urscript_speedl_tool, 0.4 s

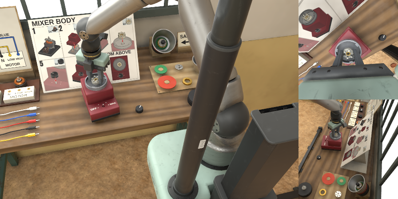R -182 751 779, 0 100 0, 95 0 -31, 32. Camera 884, 2 74 67, 100 -3 0

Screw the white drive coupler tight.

speedl(in_tool([-0.002, -0.001, 0.000, 0.00, 0.01, 2.03]), a=5)
rq_move(189)
